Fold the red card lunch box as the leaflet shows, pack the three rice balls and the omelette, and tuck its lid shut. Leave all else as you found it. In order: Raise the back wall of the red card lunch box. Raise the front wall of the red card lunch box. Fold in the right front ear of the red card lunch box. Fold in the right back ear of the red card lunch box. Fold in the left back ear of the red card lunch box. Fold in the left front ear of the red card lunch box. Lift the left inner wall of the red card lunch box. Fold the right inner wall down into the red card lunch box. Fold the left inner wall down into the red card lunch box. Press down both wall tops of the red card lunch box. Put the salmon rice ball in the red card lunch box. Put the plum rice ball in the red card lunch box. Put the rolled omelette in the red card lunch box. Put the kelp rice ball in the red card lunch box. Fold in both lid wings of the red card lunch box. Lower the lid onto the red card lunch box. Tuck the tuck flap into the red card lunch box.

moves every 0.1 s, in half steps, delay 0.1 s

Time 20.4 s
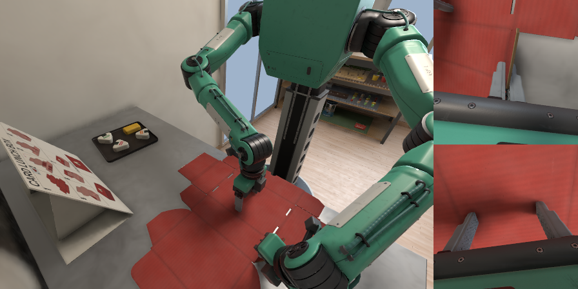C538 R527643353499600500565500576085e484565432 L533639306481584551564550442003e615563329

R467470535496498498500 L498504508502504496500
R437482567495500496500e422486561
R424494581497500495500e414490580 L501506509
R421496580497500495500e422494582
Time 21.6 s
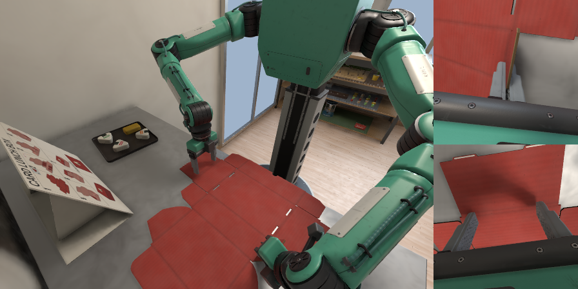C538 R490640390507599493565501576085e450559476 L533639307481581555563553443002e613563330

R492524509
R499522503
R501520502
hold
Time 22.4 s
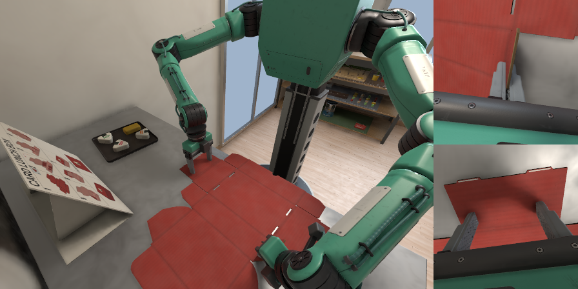C538 R487643393508599493565500576085e449561479 L533639307473582551556556440002e623564328

L505484513472516555500
L505484516472520555500
L506486518474522554500e578520515
L508488521474524554500e566524518
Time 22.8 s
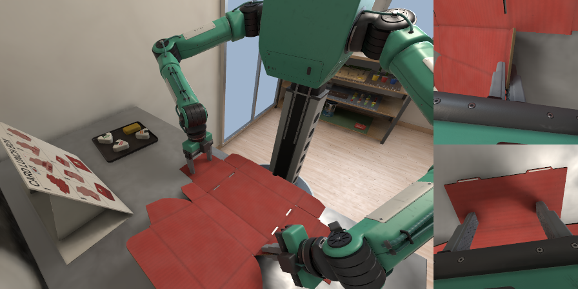C538 R487643393507600494565500576085e449561479 L535635308449576541531561427003e639566329

L510490522476528551500
L509494523477534548500
L509496523478540545500
L509496523477544544500
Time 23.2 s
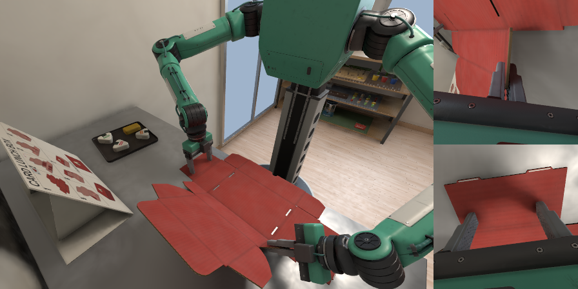C538 R487643393507600494566500576085e449561479 L537632310428556541491551414005e652574335

L510498525475546540500
L510500525472548535500
L507502524467546531500e470512501
L505504520459542528500
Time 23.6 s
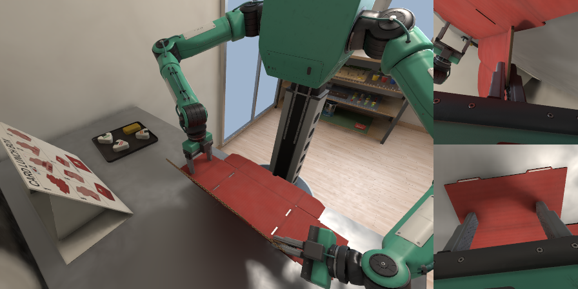C538 R487643393507600494566500575085e449561479 L540631312427542553457532416003e650580337

L506504522455540526500
L508506521452536525500
L509508523448532526500
L509510523446524527500e530496504
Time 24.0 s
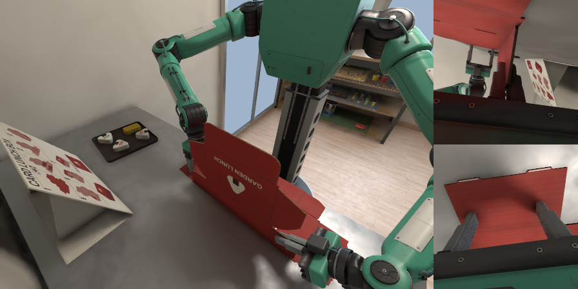C538 R487643393507600494566500575085e449561479 L543631315433542561432497427003e649581337

L509512523444518528500e542496508
L509512523444516528500e544500512
L509514523444516528500e545500513
L507514524445516525500
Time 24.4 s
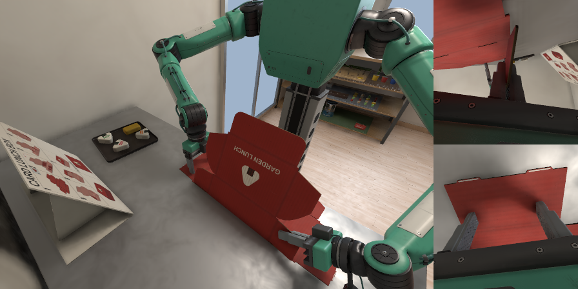C538 R487643393507600494566500575085e449561479 L546632318430547554428456446003e657581340

L506514522448518521500
L499510519451528503500
L492506514455536482500
L488504511456540472500
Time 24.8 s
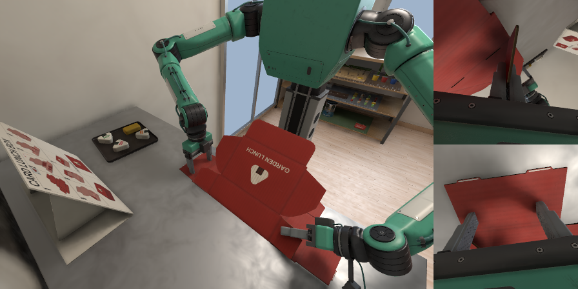C538 R487643393507600494566500575085e449561479 L548634321430555546431431478002e663581341

L489506513456538472500
L491510512456536472500
L492512514454536473500
L493516516452536472500e456476479
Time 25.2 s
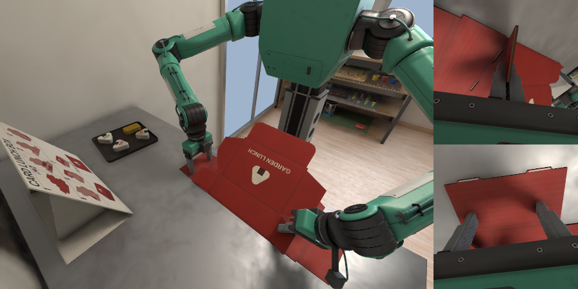C538 R487643393507600494566500576085e449561479 L547633321458580543418446519002e653574335

L495520515451534475500e459476482
L498530517448530482500e474490492
L501540518446524490500
L506546518453516499500
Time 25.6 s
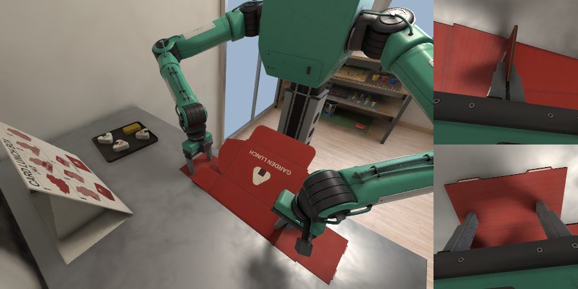C538 R487643393507599493565500576085e449561478 L546633323482596519420474554003e645569331

L509550516464512502500
L512548516479508500500
L512546516493508500500
hold
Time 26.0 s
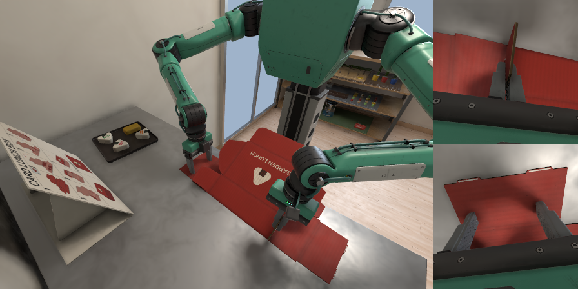C538 R487643393508599493565500576085e449561478 L545634324481598493424490564003e646568331

hold
hold
hold
hold
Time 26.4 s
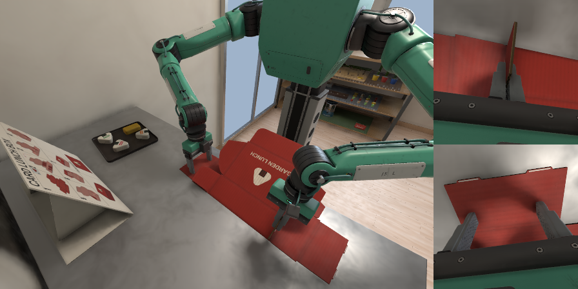C538 R487643393508599493565500576085e449561478 L545634324480598491425490565002e647568331

hold
hold
hold
hold
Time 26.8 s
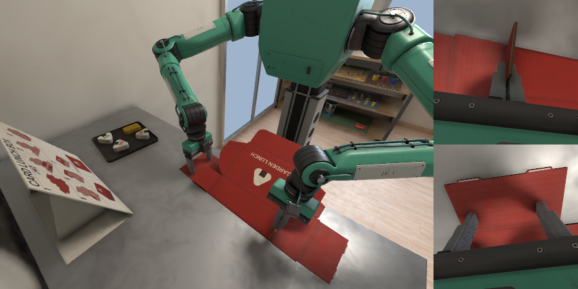C538 R487643393508599493565500576085e449561478 L545634324479597490425490565002e648569331

L510540510509502492500
L508530507525498490500
L506520503539494487500
L504510500548490486500
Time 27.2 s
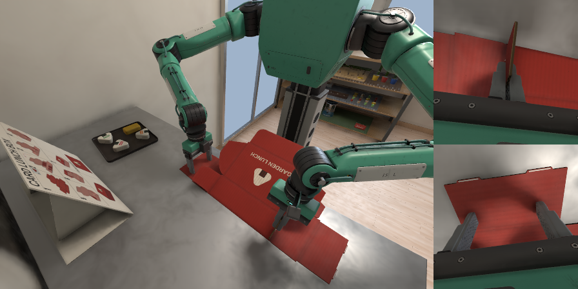C538 R487643393508599493565500576085e449561478 L545634324481598496424487564003e647569331

L502504496551486489500
L502502496553480495500
L502502496552474498500
L500500496552472498500
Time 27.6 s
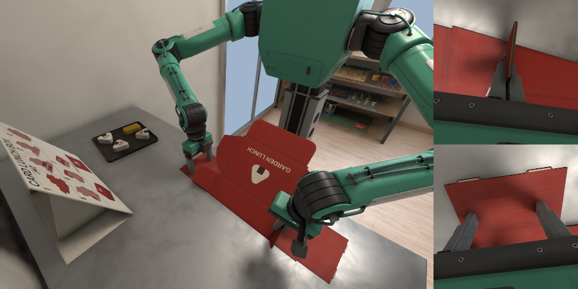C538 R487643393508600493565500576085e449561479 L545633322484595528416472546002e642570331

L500498496552470498500
L497498495550468494500
L494496494549466493500
L494496494548466491500e471516505
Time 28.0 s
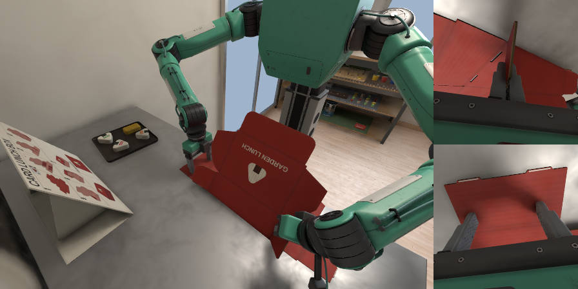C538 R487643393507600494565500576085e449561479 L544632319475580555407464511002e639574332

L492496493548464491500e472516507
L492494493549464488500e470520508
L492494493549464488500e473520509
L489494493546464487500
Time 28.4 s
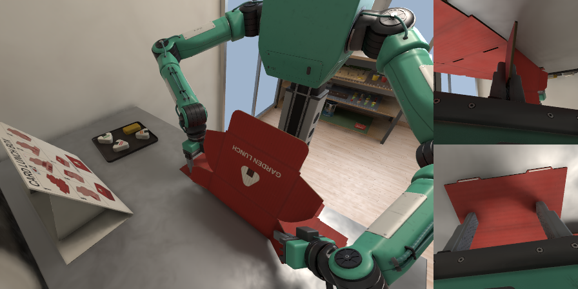C538 R487643393507600494565500576085e449561479 L543632317465562570406477474002e634577334

L491494492543466487500
L493494495529478495500
hold
hold
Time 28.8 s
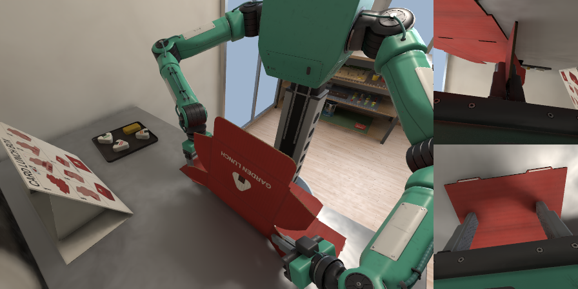C538 R487643393507600493565500576085e449561479 L541632315455549575413498450003e631580335

L500496500
hold
hold
L501494497505500504518
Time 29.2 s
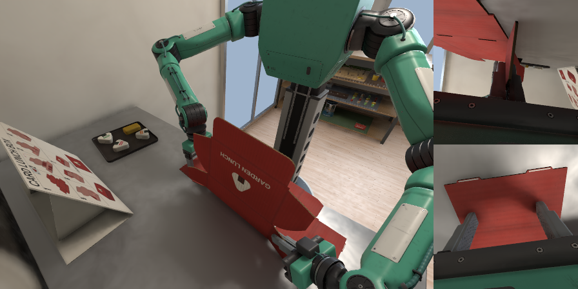C538 R487643393507600493565500576085e449561479 L541632315454547575414498449002e631580335

L503490494505500504524
L515484478
R504514502 L526476462501498502500
R508494507500504500500 L535470452499496498500
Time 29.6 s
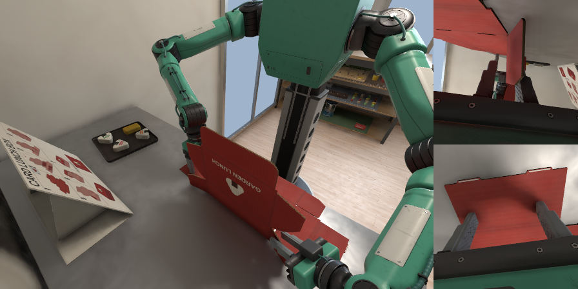C538 R487643393507600493565500576085e449561479 L543629313454545576414498449026e630579335

R520470511498508501497 L541468455496492493505
R543456507495508503500 L543474475492480482500
R568460502494504506495 L542484501487470473505e596470495
R593476493493502508500 L543494522483460463500
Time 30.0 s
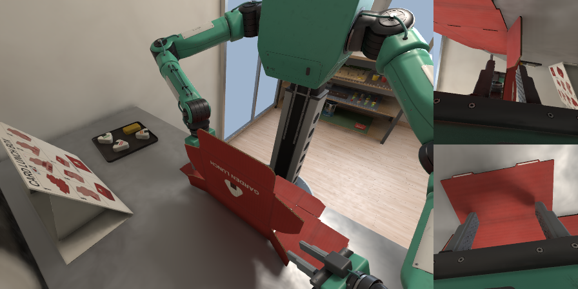C538 R491639394506600492568501573082e448559479 L550624303451551571418502443031e638575333

R607488485492502509495e530508432 L540500533482454457506
R613496483492500509500 L540504537481452455500
R616496484493500511494 L540502537481450455506
R614494485493500511500 L535500537482450457500
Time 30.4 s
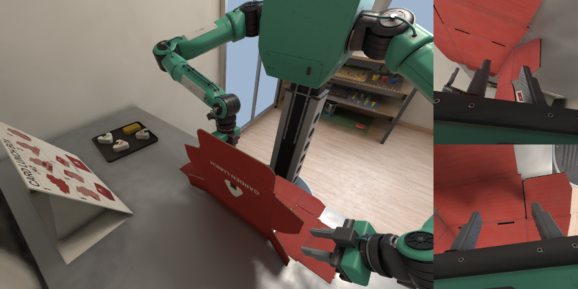C538 R513635391499599487568510572072e454561467 L559624309451573547443513419042e663565334

R614494485492500509496 L529500539483450459505
R608498486492500509500 L509506543487448461500
R599502487490500510500 L485510546492446463505
R574514488489500509500e557518446 L461516548497442467500
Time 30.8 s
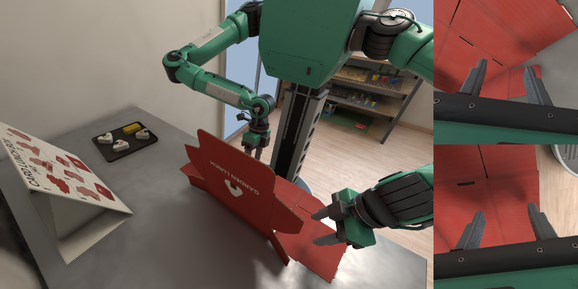C538 R537634387491598481567520571062e467566449 L565625317463591520482514403053e672557334

R548530491486500508500e543518466 L441518550499438470504
R519544496486498508500 L432522553499436470500
R504546500485498506497 L432520553497434471505
R498530501490498503497 L433520555498434473500
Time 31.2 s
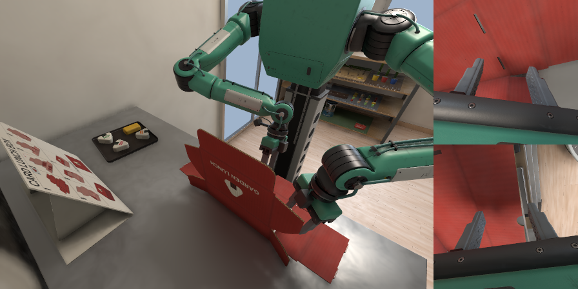C538 R548640384484595473565531569062e476570441 L554629327480598506528512405062e657562331

L436520553499438475500e387530496
L449530543500452479500
L464538530499466487500
L481546515500482493500
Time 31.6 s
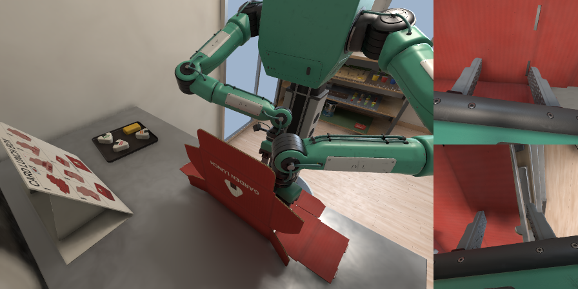C538 R548644384483593469564535568059e477572442 L541634338497600500567502426067e634569330

L494544506499494498503
L501538502500500500500
L501528502
R499500503 L501522502
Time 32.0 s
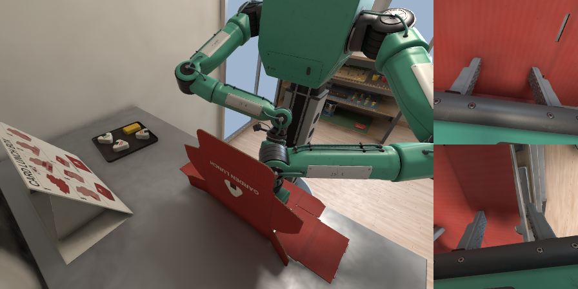C538 R549644384483593469564535568059e477572442 L539643339500600500573500432070e629574332

hold
hold
hold
hold
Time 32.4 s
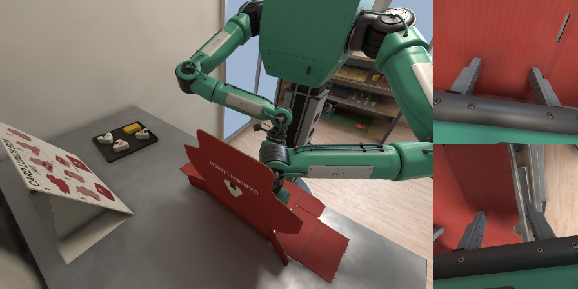C538 R548644384483593469564535568059e477572442 L539643339500600500573500432070e629574332

hold
R497500499
R496500498
hold
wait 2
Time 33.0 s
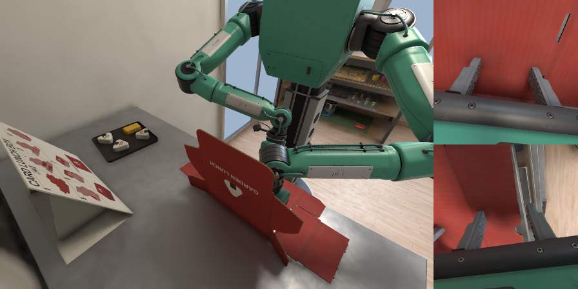C538 R548644384483593469564535568059e477572442 L539643339500600500573500432070e629574332

R493500495
R487500489
R485500486
R485496486
R490482490503502498500
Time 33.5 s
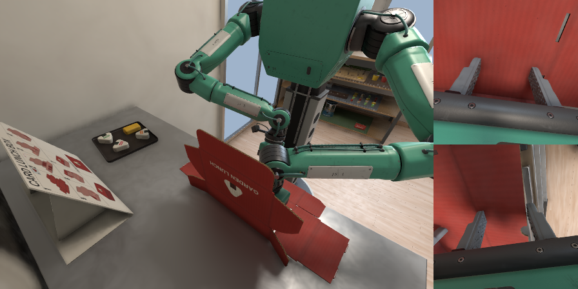C538 R546645382483594469564534569060e476572442 L539643339500600500573500432070e629574332

R491468492505502497500
R489460488500502500500
R487460485495500503500
R482460480
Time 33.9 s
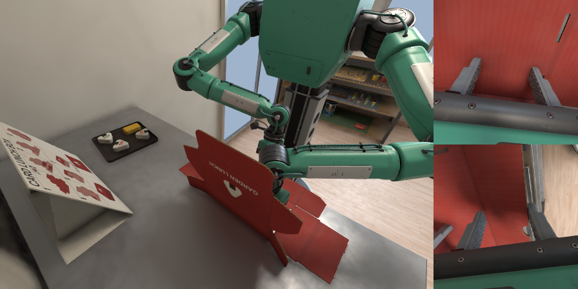C538 R545638381484594471565532569061e475568441 L538643339500600500573500432070e629574332

R476464475
R470466469497502502500
R466468462490502506484e487470498
R466472464475498512500
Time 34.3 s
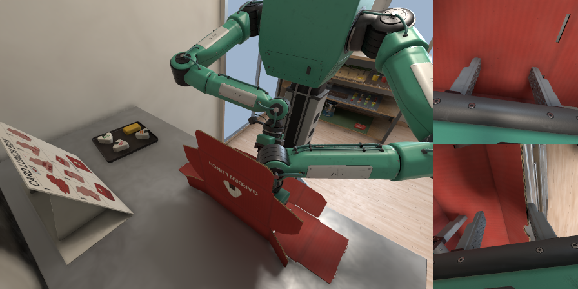C538 R542632377484594470564533569060e473564441 L538643339499600500573500432070e629574332

R466474464463496517480
R464484465466496517500
R463496464474496515496
R463510464
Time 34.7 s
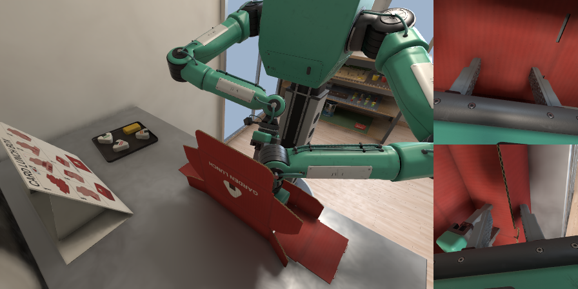C538 R535627370476584452559552562041e470561442 L538643339500600500573500432070e629574332

R464522465495500503494
R469530470500500500500
R471534473502500499500e503508501
R475540477e506510499
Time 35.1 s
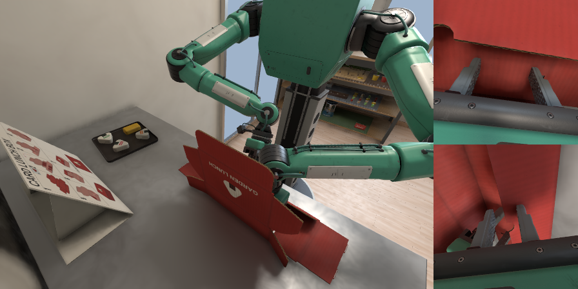C538 R528631363475581447556557560032e470562444 L538643339500600500573500432070e629574332

R475550477501502502500
R476546479
hold
R481538483
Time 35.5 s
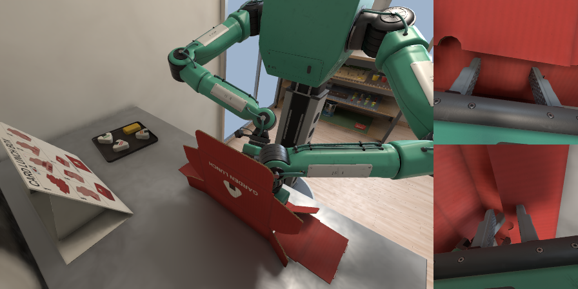C538 R527634361475582449557555561031e471562443 L538643339499600499573500432070e629574332

hold
R483532487
hold
hold
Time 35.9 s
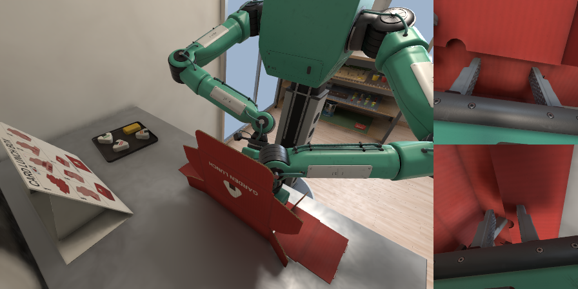C538 R526636360475583450557554561031e471563443 L538643339499600500573500432070e629574332

hold
hold
R493492500497500502505
R500466512497498502512
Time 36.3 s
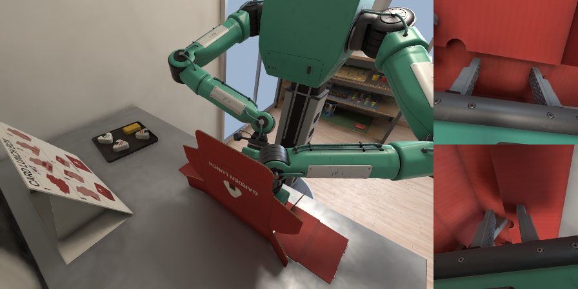C538 R526636360475583449557555561031e471563443 L538643339499600500573500432070e629574332

R517456529503500498500
R533458545515502494507e498476492
R544466553528504488500e505478485
R546470556537506483492e507480484
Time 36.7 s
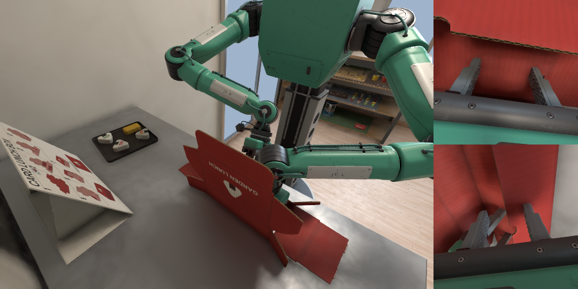C538 R531627367478587455559548564050e469558442 L538643339500600500573500432070e629574332

R534470563537506483500e498486497
R517472573533504485478e483492514
R503494593530502487500e471504533
R494522605527502487487e469516543
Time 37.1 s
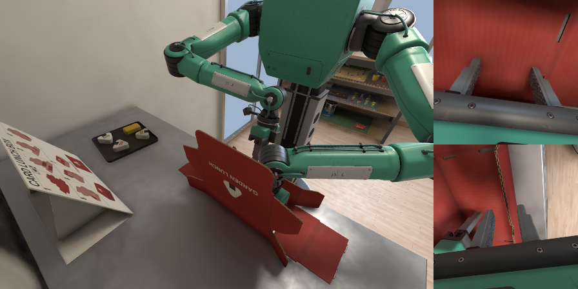C538 R537622381488597479566524571021e467556445 L538643339500600500573500432070e629574332

R483544602524502489500
R473556589522500490493
R459564570517500490500
R450566550511500491500
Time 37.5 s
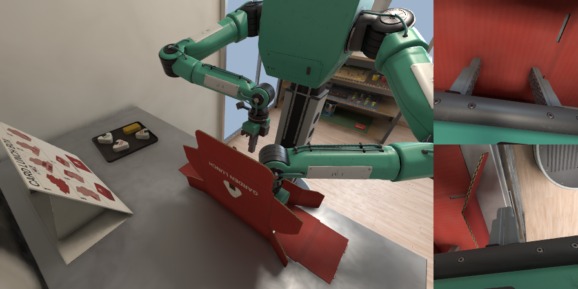C538 R533631401496600496567506574000e459562458 L538643339500600500573500432070e629574332

R441552522506500494500
R436534498
R433516476502500499500
R434506466
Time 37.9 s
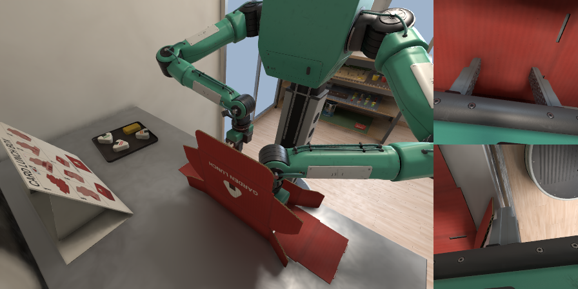C538 R520641405500600500568501574000e455564467 L538643339500600500573500432070e629574332

R442500452
R452498445e505486481
R469498435e513488467
R487498429499500498500
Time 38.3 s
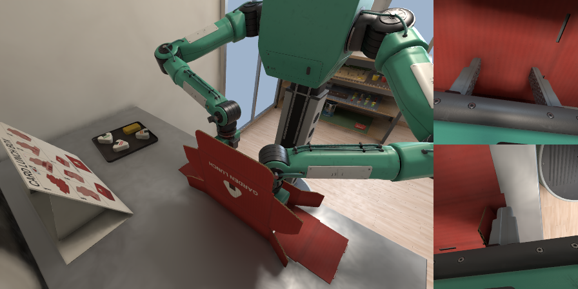C538 R508642394500600500568500574000e455561464 L538643339500600500573500432070e629574332

R509498428498500492500
R526500432497500488500
R547500445497500488500
R562498460497502488500
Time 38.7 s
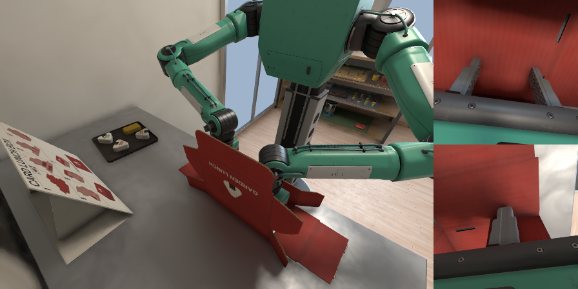C538 R510641381505600499568497574000e460563457 L538643339500600500573500432070e629574332

R573498479497502488500
R571498496498500489500e522512478
R546500504499500494500
hold
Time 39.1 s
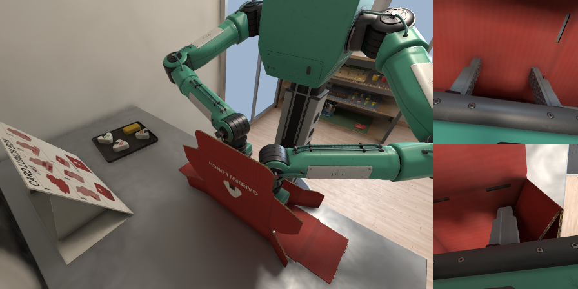C538 R524641375514599498568492573000e466566451 L538643339500600500573500432070e629574332

R501500502
hold
R494500501
R468500500500500504500
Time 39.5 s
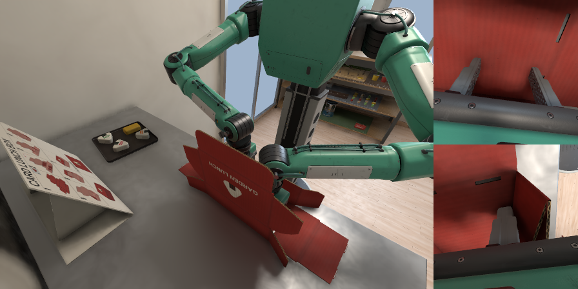C538 R526641375514599498568492573000e466567451 L538643339500600500573500432070e629574332

R439500503502500508500
R427500514502498511500
R431498528500500512500
R437492543498500513500
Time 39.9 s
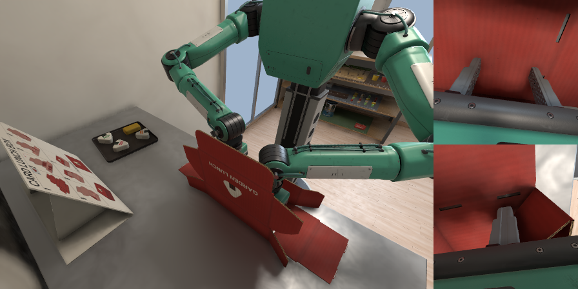C538 R516641377509600499568494573000e463565454 L538643339500600500573500432070e629574332

R437486550495502512500e458474552
R418484545487504510500e451474572
R398484531479506503500e450478589
R392488500479506496500
